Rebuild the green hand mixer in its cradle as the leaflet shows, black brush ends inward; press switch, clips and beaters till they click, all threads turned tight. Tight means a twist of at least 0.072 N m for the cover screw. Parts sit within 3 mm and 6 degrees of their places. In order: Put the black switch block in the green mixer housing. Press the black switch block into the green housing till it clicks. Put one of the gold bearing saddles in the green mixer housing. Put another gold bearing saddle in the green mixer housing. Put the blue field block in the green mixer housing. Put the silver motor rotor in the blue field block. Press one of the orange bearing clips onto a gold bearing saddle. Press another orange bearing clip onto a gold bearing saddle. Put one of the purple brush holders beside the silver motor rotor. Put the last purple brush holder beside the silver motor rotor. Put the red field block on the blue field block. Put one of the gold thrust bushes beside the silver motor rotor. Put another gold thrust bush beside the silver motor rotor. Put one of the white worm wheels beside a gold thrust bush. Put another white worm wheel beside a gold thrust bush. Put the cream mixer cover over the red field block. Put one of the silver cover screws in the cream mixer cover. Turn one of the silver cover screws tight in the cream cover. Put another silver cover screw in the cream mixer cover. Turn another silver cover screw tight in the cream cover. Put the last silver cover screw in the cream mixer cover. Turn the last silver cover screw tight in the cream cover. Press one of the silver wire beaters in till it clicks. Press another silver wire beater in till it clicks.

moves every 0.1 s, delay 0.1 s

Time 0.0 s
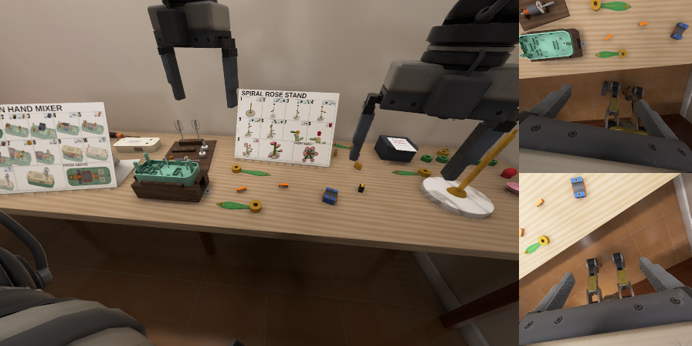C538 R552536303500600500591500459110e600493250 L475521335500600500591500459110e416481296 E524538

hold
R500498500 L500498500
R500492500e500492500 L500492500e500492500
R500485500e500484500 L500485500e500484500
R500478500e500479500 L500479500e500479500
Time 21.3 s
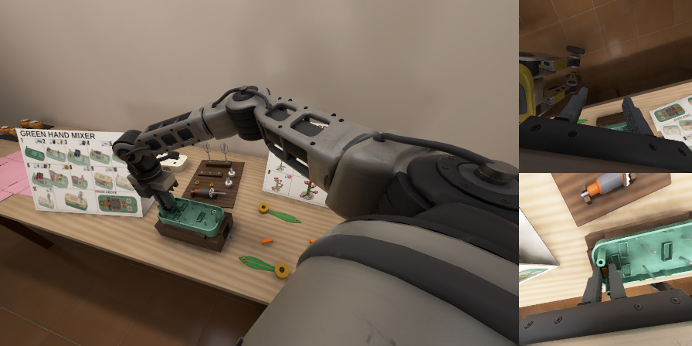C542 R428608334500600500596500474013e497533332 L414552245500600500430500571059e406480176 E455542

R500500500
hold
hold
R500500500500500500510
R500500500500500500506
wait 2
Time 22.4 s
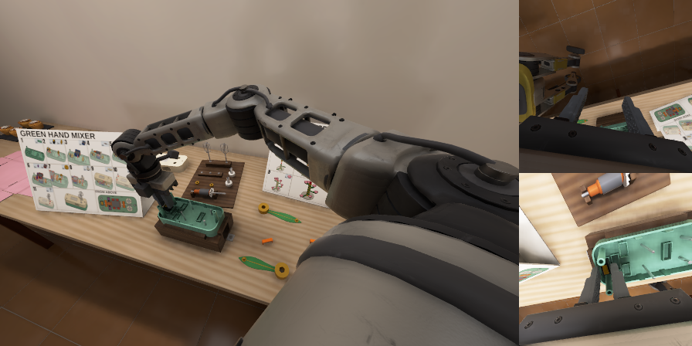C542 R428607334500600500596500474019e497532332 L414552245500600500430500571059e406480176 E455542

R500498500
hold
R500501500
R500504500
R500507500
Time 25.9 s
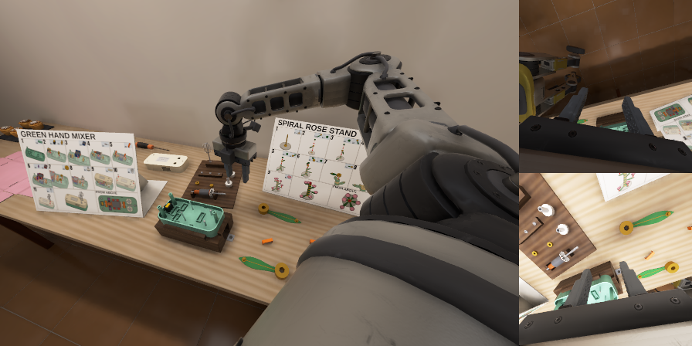C542 R487592349499600500589501454048e554522342 L414552245500600500430500571059e406480176 E455542

R559503515499507500500
R559503515500506499500
R559502515501506499500
R558503514500506499500
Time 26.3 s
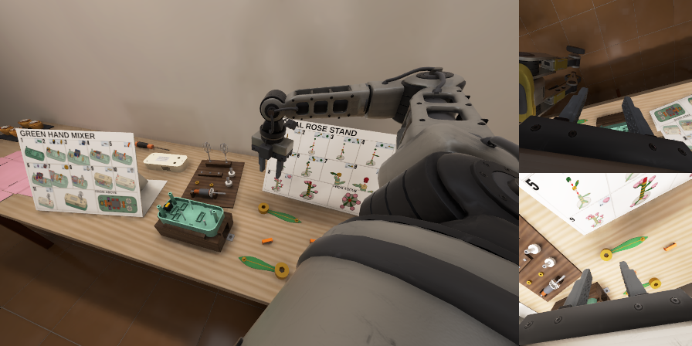C542 R512593355500600500584500445048e577527333 L414551245500600500430500571059e406480176 E455542

R556503514500506500500
R546503512500505500500
R534502508500504499500
R518501504
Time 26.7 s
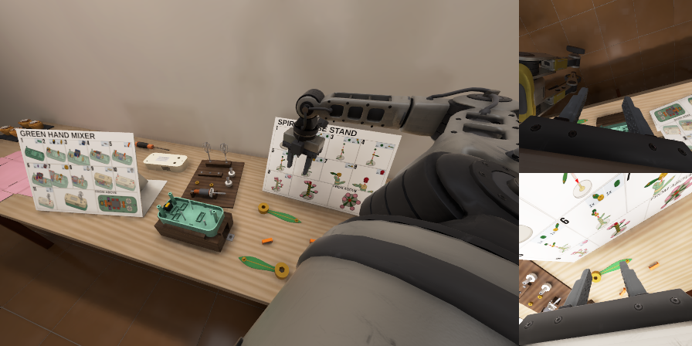C542 R534594361499600500579501439048e593532321 L414551245500600500430500571059e406480176 E455542

R505500502
hold
hold
B500500499
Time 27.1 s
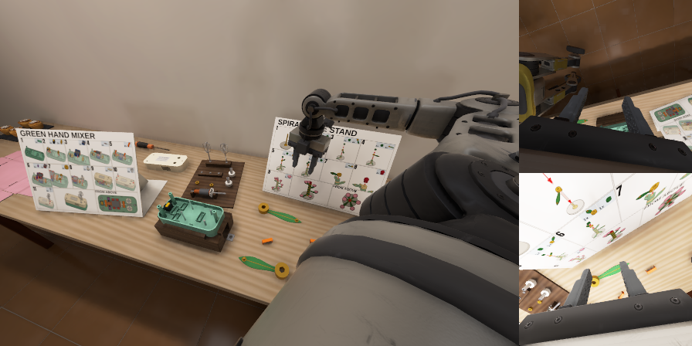C542 R537594361500600500578500438048e595533318 L414552245500600500430500571059e406480176 E455542

B500500492
B500500480
R501500500 B500500465
L501500501 B500500452
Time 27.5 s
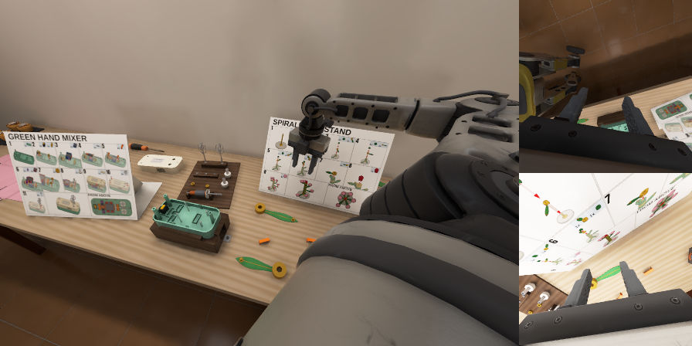C542 R537594361500600500578500438048e593533320 L414552245500600500430500571059e406480174 E455542

R501500500 B500500441
R501500500 L500500501 B500500433
B500500428
R501500500500501500500 B500500427
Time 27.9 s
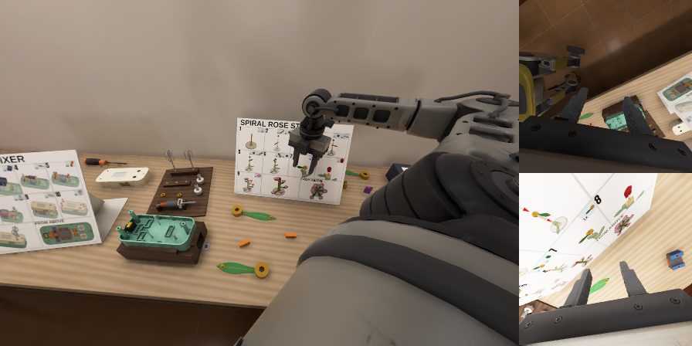C542 R538594361500600500578500438048e592533320 L414552246500600500430500571059e407480173 E455542

B500500428
B500500433
B500500440
R499500500 B500500451
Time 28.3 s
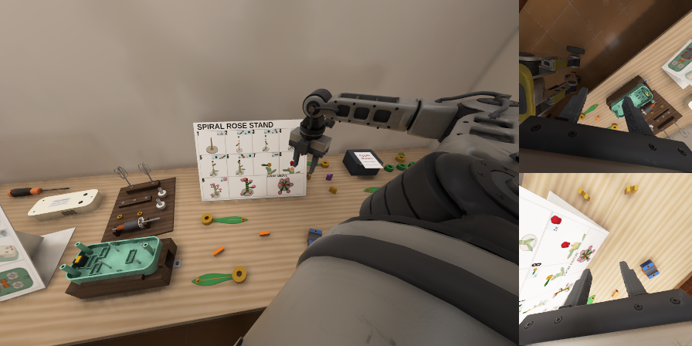C542 R538594361500600500578500437048e593533320 L414552246500600500430500571059e407480174 E455542

B500500463
R499500500 B500500477
R499500500 L500500499
R498500500500499500500
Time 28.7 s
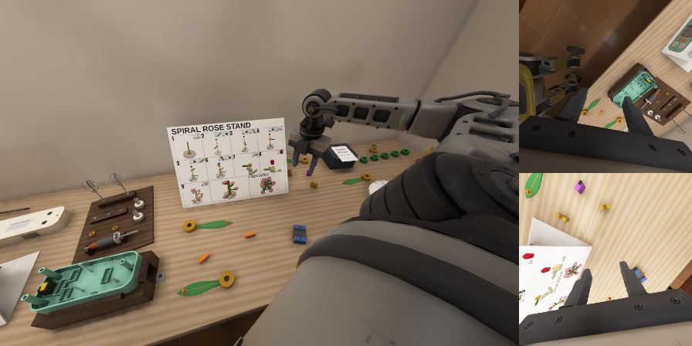C542 R537594361500600500578500437048e594533318 L414552246500600500430500571059e406480176 E455542

L499500499
hold
L500500500
hold
hold
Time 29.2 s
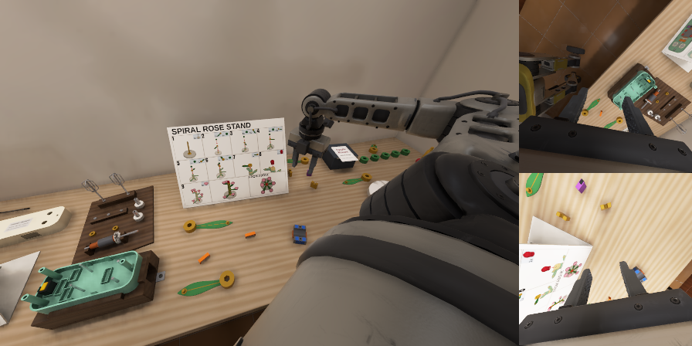C542 R537594361500600500578500438048e595533318 L414552245500600500430500571059e406480176 E455542

R511508508
R523517518
R535525527
R540529531
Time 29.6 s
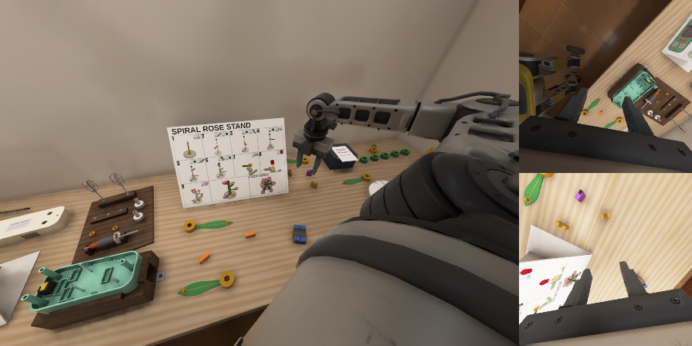C542 R543599367500600500578500438048e595533318 L414552245500600500430500571059e406480176 E455542

R539536530
R533540526
R520538515
R507532505
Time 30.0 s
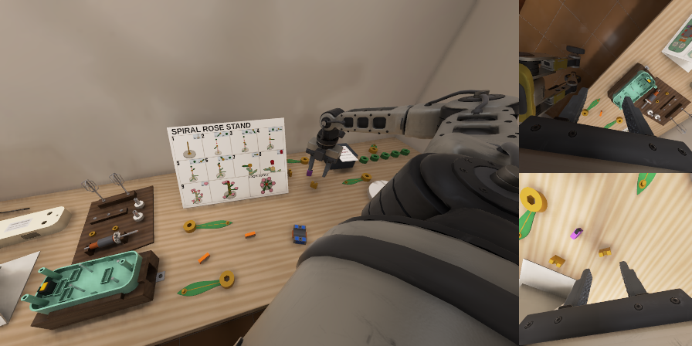C542 R559614378500600500578500438048e593532320 L414552245500600500430500571059e406480176 E455542

R500519500
R499507500
hold
hold
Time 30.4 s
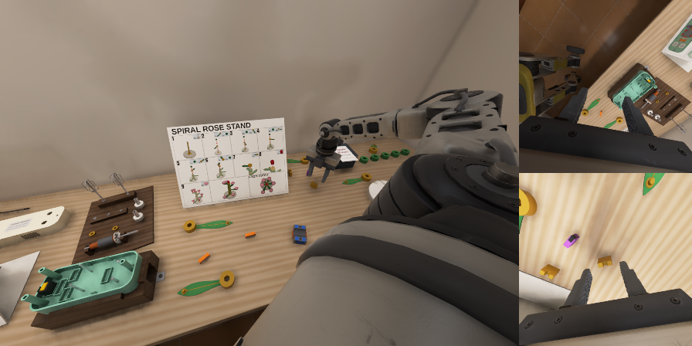C542 R559621379500600500578500438048e590532323 L414552245500600500430500571059e406480176 E455542

R499510500500499500500
R498519500
R499522499
R499517499
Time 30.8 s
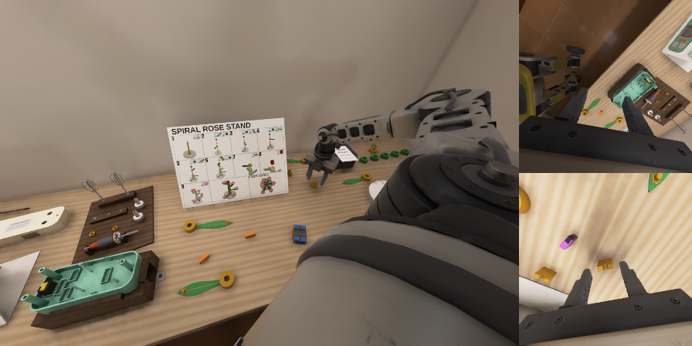C542 R559626379500600500579500438048e588532325 L414552245500600500430500571059e406480176 E455542

R500510500
hold
hold
hold
R499499500500500500460
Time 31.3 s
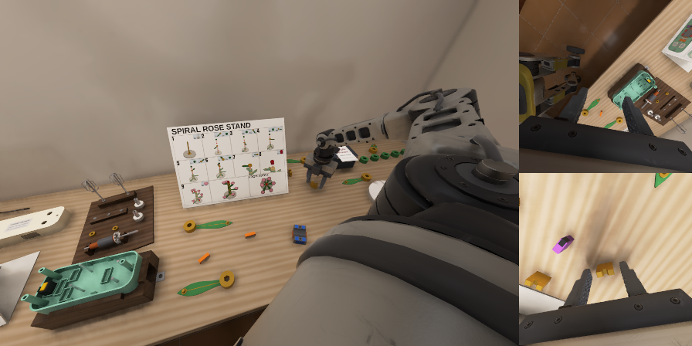C542 R559630379500600500579500438048e586532327 L414552245500600500430500571059e406480176 E455542

R499500500500500500460
R500500500500500500466
hold
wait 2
R500487500
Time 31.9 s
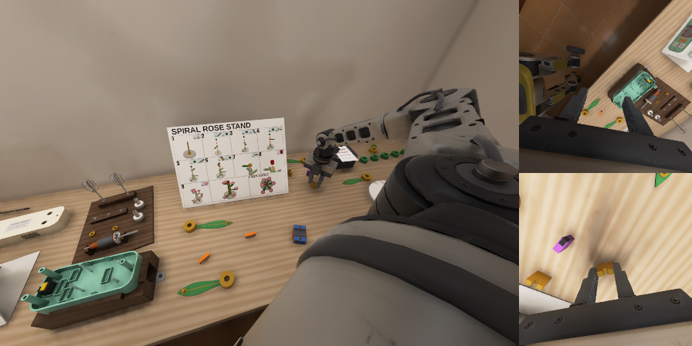C542 R559630379500600500579500438027e586532327 L414552245500600500430500571059e406480176 E455542

R500473500
R498461499
R493456496500501500500
R476464488500505500500
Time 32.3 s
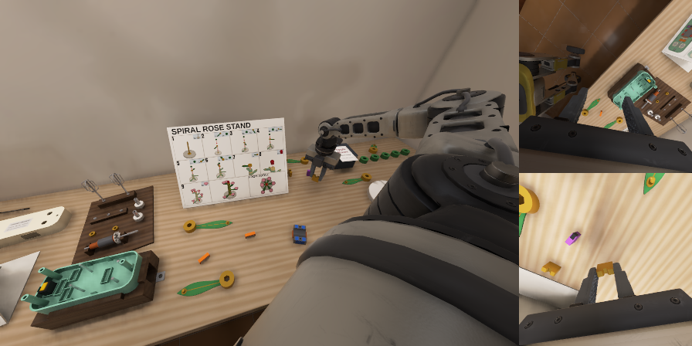C542 R558617378500600500579500438027e590532323 L414552245500600500430500571059e406480176 E455542

R459476479500508500500
R450484475500510500500
R448488474499511500500
R448489473499511500500
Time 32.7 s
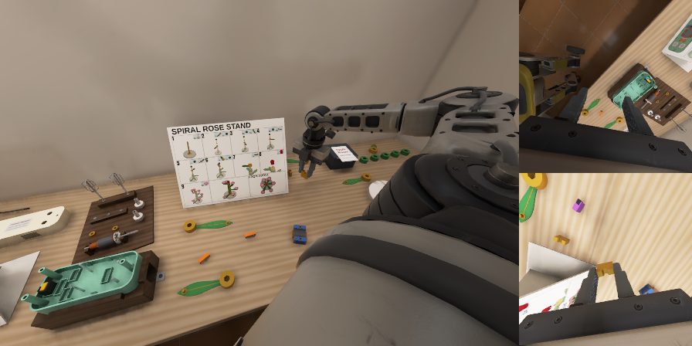C542 R541607370500600501570500429027e592531321 L414552245500600500430500571059e406480176 E455542

R448489473499510500500
R448488474500510501500
R448488474500511501500
R448488474500511500500e468493522 Le500500500
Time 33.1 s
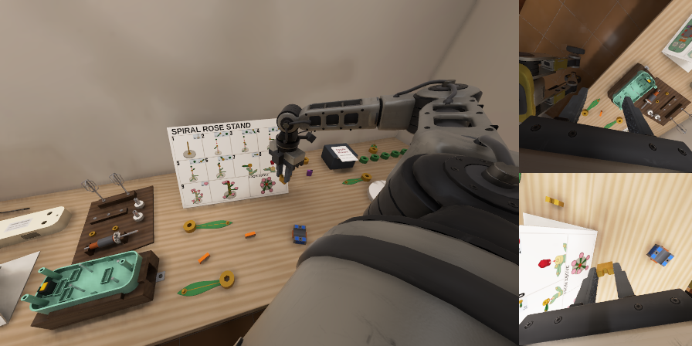C542 R518602358500600500559500419027e584530329 L414552245500600500430500571059e406480176 E455542

R449489473499511500500e463491522
R448488474500511500500
R449488473500511500500
R448488473500511501500
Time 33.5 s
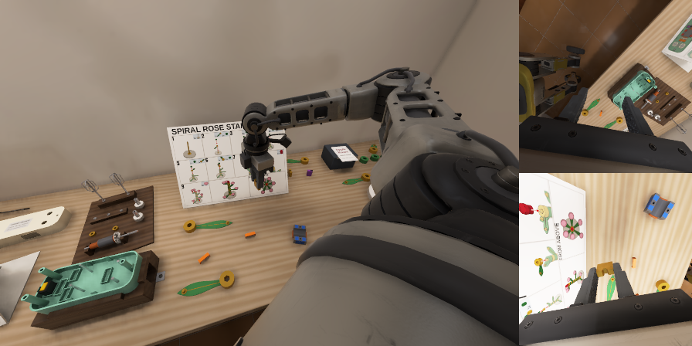C542 R496597347501600500545500411027e568527338 L414552245500600500430500571059e406480176 E455542

R448488474500511501500
R449488474500511500500e447490509
R449488474500511500500e446490505
R448488474500511501500e447493501
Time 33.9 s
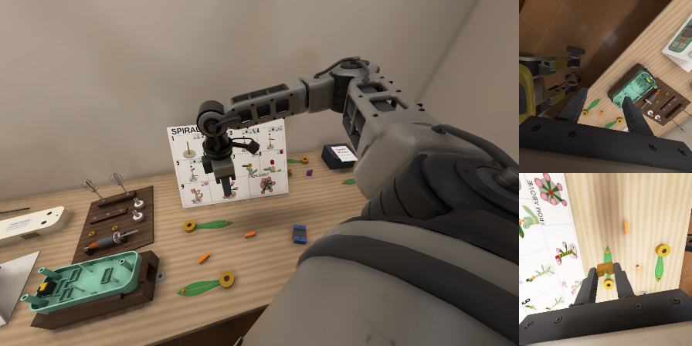C542 R474592335501600500530500405027e547524344 L414551245500600500430500571059e406480176 E455542

R448488474499510501500e445493496
R448488474500510501500
R449488474500511501500
R449488474500511500500
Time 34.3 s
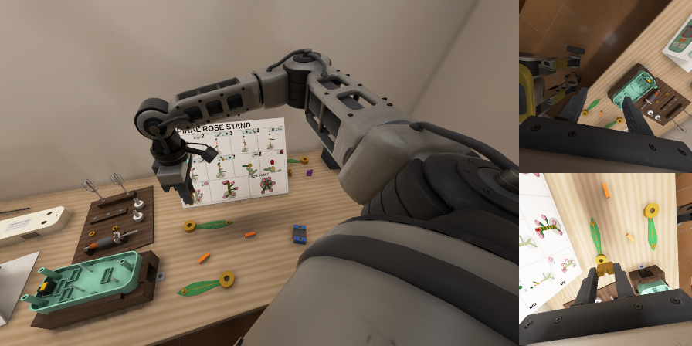C542 R451587324500600500515500401027e523521343 L414552245500600500430500571059e406480176 E455542

R452489475500510500500
R460491479500508501500
R471493486500505501500
R485496493500503501500
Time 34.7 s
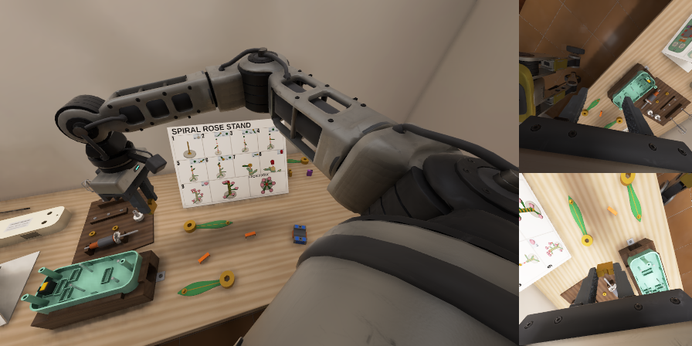C542 R432583314500600500501500400027e503520335 L414552245500600500430500571059e406480176 E455542

hold
R500500500500500500500
hold
hold
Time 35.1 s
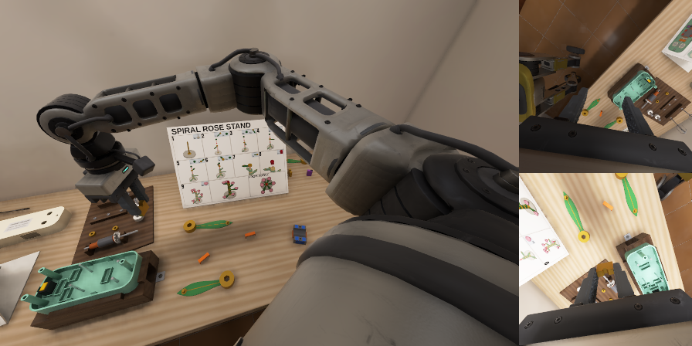C542 R430582313500600500499500400027e499520333 L414551245500600500430500571059e406480176 E455542

B500500501
B500500510
B500500527
R499500499 B500500545
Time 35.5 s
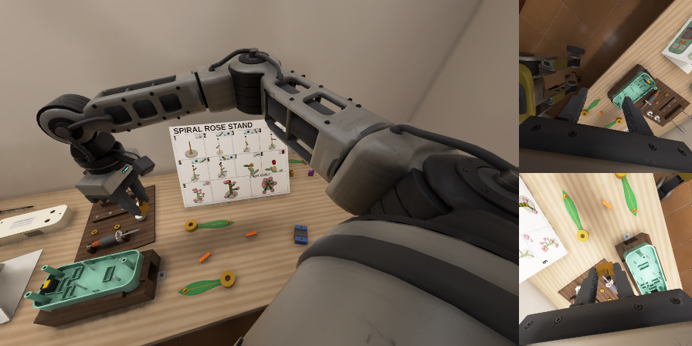C542 R430582313500600500499500400027e500520333 L414551245500600500430500571059e405480176 E455542

L499500498 B500500556
R499500499 B500500561
B500500558
B500500548
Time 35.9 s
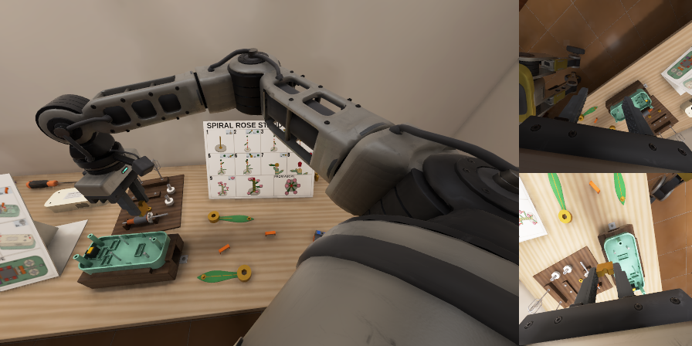C542 R430582313500600500499500400027e501520333 L414551245500600500430500571059e405480178 E455542

B500500532
B500500514
R501499501 L501500502
hold
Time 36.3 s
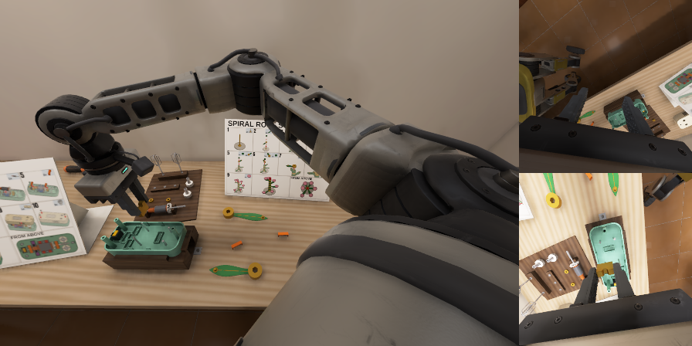C542 R430582313500600500499500400027e498520333 L414551245500600500430500571059e406480175 E455542

hold
R500500500
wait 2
E502500
E517500
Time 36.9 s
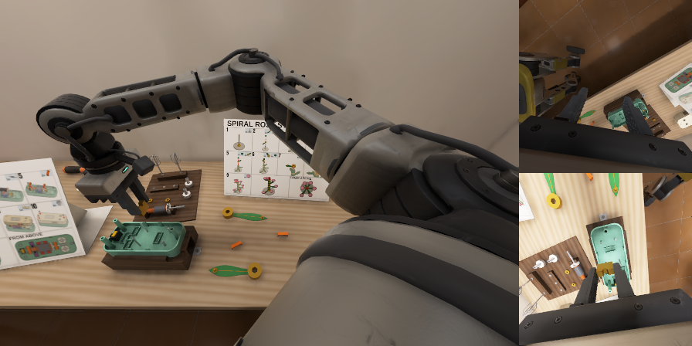C542 R430582313500600500499500400027e499520333 L414551245500600500430500571059e406480176 E455542

E546500
E581500
E610500
E628500
